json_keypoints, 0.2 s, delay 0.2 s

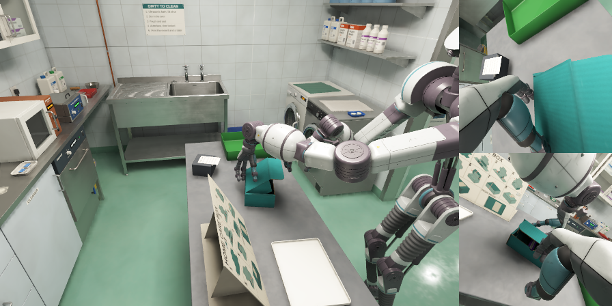R 579 -39 148, 5 1 -100, 99 10 5, 62, tips 21 17 153, 30 99 155, 6 99 155. L 822 -9 95, -12 51 -85, -52 70 49, 106, tips 21 5 153, 30 -121 154, 6 -121 154. Base. Camera 823 1062 843, 7 -87 -50, -100 -9 1
{"right": {"points": [572.8, -40.1, 267.4, 538.4, -43.4, 145.4, 619.7, -35.1, 149.7], "thumb": [20.9, 16.6, 153.2], "index": [29.6, 98.6, 154.7], "middle": [6.1, 99.0, 154.9]}, "left": {"points": [835.9, -70.5, 197.4, 789.1, 35.2, 126.6, 854.4, -52.6, 64.3], "thumb": [21.5, 5.2, 153.5], "index": [30.2, -121.0, 154.4], "middle": [5.6, -121.3, 154.0]}, "base": [0.0, 0.0, 0.000]}

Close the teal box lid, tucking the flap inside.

{"right": {"points": [598.4, -33.9, 254.4, 565.8, -36.2, 131.9, 647.1, -28.5, 137.4], "thumb": [21.1, 16.3, 154.0], "index": [29.6, 98.1, 154.7], "middle": [6.2, 98.4, 154.9]}, "left": {"points": [835.2, -67.3, 196.7, 790.4, 37.4, 124.2, 854.4, -50.2, 64.1], "thumb": [23.5, 4.0, 153.9], "index": [30.1, -120.5, 154.1], "middle": [5.6, -121.5, 154.0]}, "base": [0.0, -0.1, 0.000]}
